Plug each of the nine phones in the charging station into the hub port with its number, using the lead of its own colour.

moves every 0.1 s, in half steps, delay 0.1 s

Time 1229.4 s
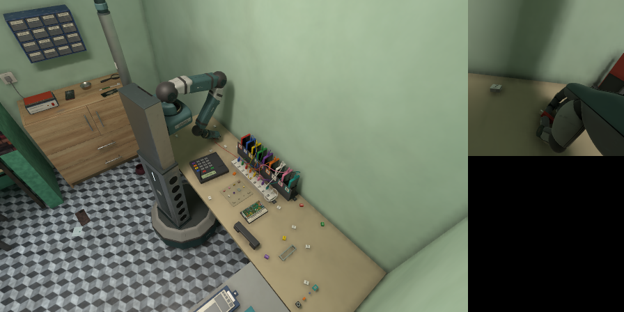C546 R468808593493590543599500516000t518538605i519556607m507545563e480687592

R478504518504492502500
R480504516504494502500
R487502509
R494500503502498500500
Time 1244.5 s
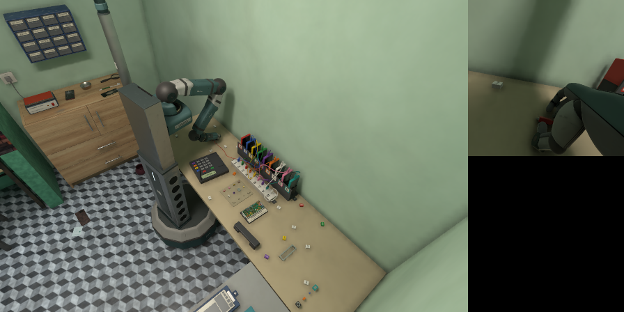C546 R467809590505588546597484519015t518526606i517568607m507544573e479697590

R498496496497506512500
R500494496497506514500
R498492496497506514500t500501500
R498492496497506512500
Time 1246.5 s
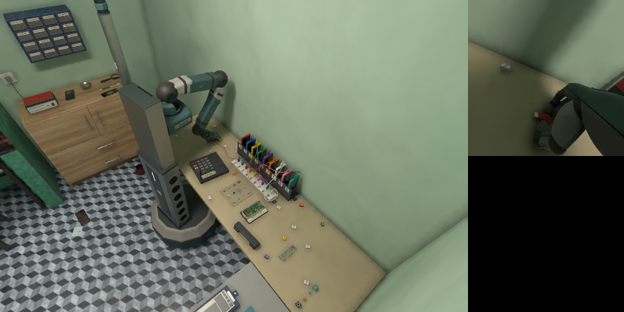C546 R466810587492597523594499534010t517529606i518565608m507544574e482685590

Rt500503500i500497500m499500500
Rt501505498i501495498m500500499
Rt500500501i500500501m500500501
Rt500502499i500497499m500500499
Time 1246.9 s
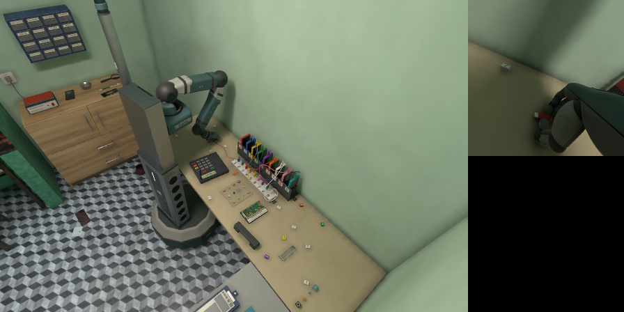C546 R466810587492597523594499534003t518534605i518560607m506544573e482685590

R500500500502502500500t500505497i501494497m500500497
R500500500510512501500
R502500498520522502500t500504499i501495499m500500497
R502502498524526501500t500502500i500496500m500500497
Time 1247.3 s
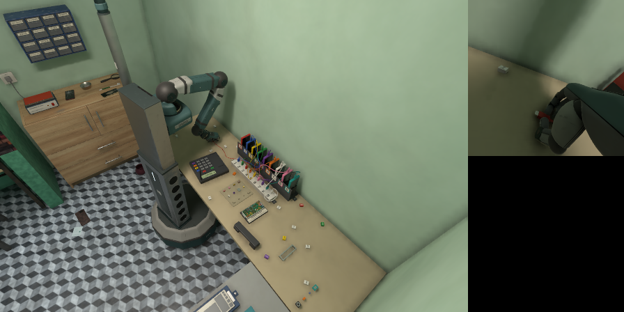C546 R466810587494595531597498525001t518535605i519558607m506544571e482688589

R500502498526526503500t500501500i500498500m500500497
R500502500528526503500m500500497
R502502500530526503500t500500499i500499499
R502502498530524503500t500499500
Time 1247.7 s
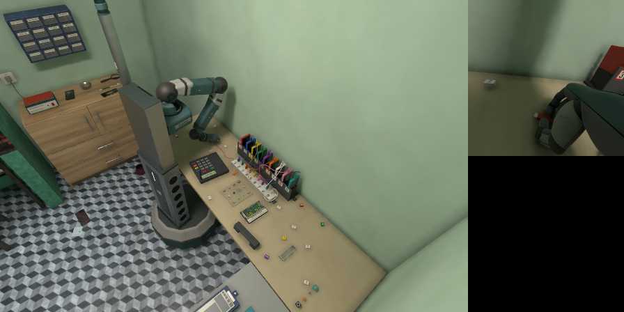C546 R467810588500586551600497505001t518534605i518558607m506544567e481696588

R502504498530524503500i500501500m500500501
R502502498526520503500t500499501m500500503
R502502500520514502500
R502500500512508501500m500500503
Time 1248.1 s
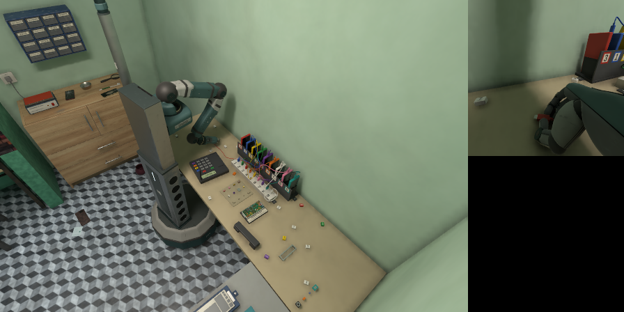C546 R467810588507576565600499491003t518533606i518559607m506543569e480703586

R500500500i500499500
Rm500500502
hold
hold
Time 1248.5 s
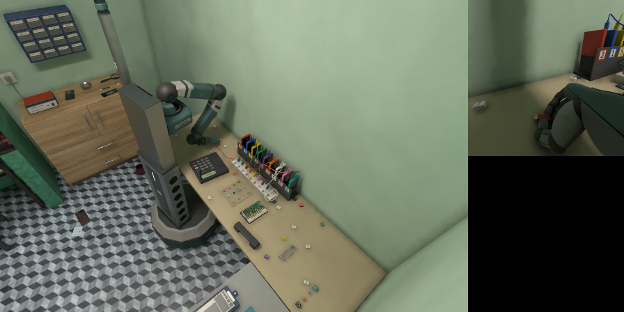C546 R467810588508573568599500489003t518533606i518559608m506543571e480705586

R500502500494498501500m500500501
R500502500490494501500
R500502500492496501500
hold
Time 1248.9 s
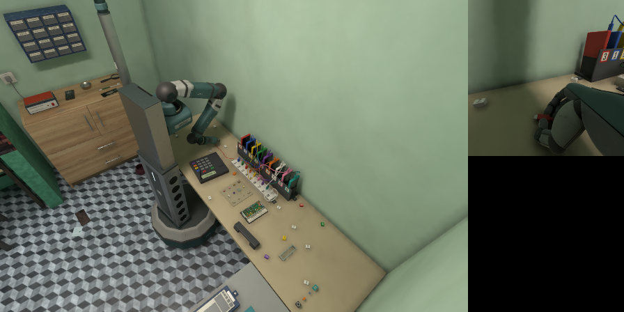C546 R467810588506576565600499491003t518533606i518559607m507543572e480703586

R498502498
Rm500500501
hold
hold
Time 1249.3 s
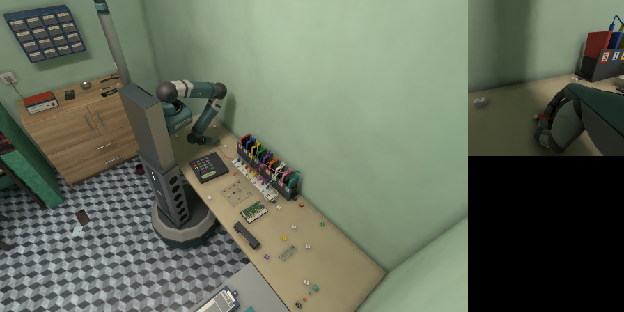C546 R467810588506576564600500491003t518533606i518559607m507543572e480703586

Rt500506498i501495498
Rt501514493i503487493m500501498
Rt502522487i504481487m500500497
R500502500t502523485i504479485m500500497
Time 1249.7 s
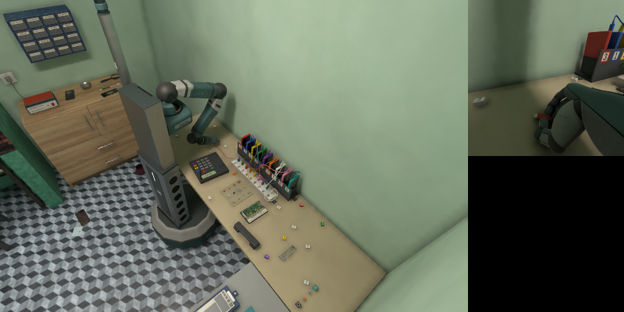C546 R467810588506576564600500491001t519535606i519558607m507544571e480703586

Rt502524484m500500497
Rm500500497
Ri504478485m500500497
Rm500500497
hold
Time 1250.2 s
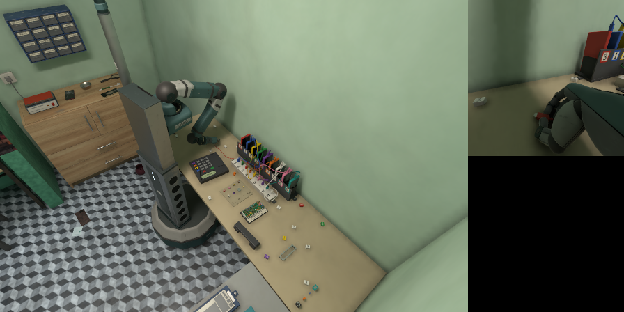C546 R467810588506577564600500491000t519535606i519558607m507543567e480703586

Rm500500497
hold
hold
Rm500501499
hold
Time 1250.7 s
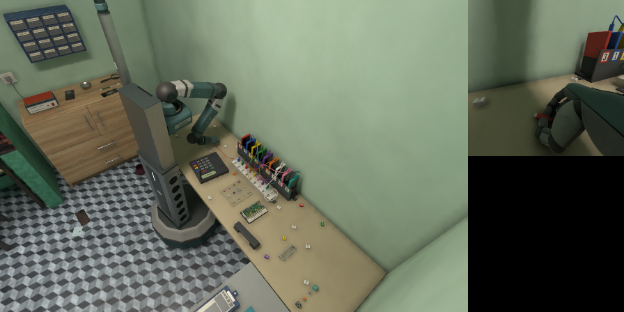C546 R467810588506577564600500491000t519535607i519558608m507544563e480703586

hold
R500496500
R502486500
R504480500
R504478498500502500500
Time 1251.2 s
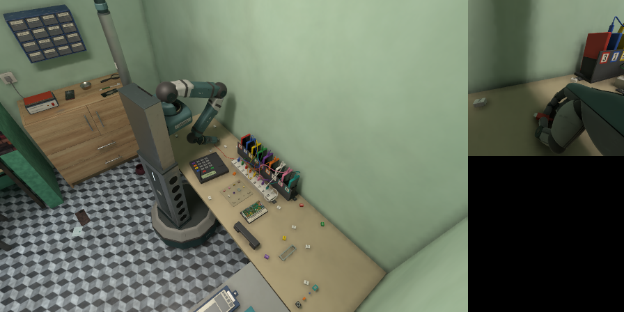C546 R467809588506577564600500491001t519535607i519558608m507544563e481701586

R502484498i505478482m500501500
R500492500
hold
hold
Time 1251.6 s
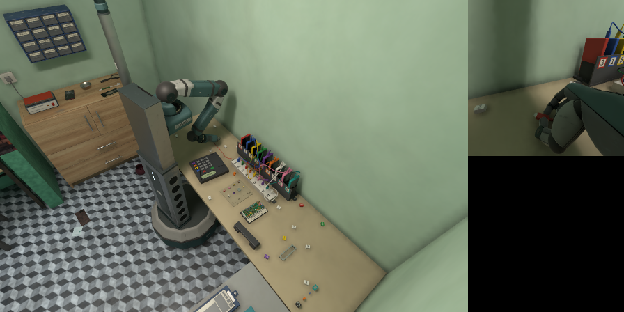C546 R468805587506577564600500491001t519535607i519558608m507545563e482699586

hold
hold
hold
R512484495488496499500
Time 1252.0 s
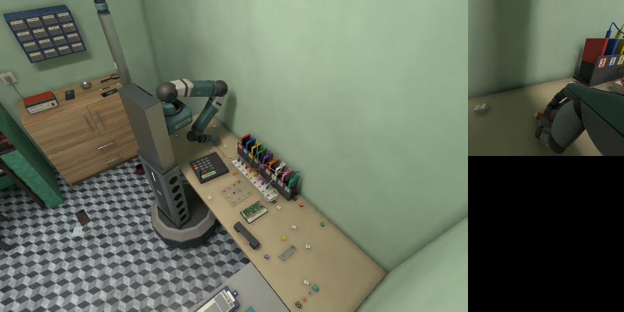C546 R468805587506577564600500491001t519535607i518558608m507545563e482699586

R525464487476492501500
R538444482464488502500
R544434475456482503500
R547428469454478503500
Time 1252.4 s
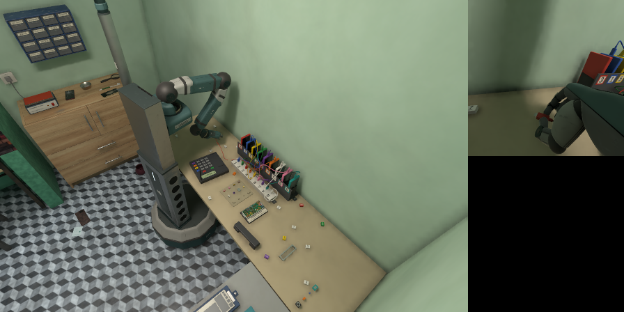C546 R475795583500590543600499500001t519535607i518558608m507545563e488675581

R547428465454474505500
R547430465457470509500
R549430465459468508500
R552428462462466506500
